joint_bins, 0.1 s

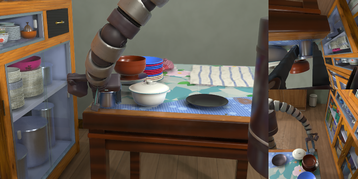R joints -59 33 -22 11 -79 19 131, 259 698 29, 70 36 -62, -47 88 -1, 60. Torso joints 400. Camera -816 126 419, 89 36 -28, 37 -93 0

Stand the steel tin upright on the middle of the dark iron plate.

128 127 127 129 131 128 128 101 128
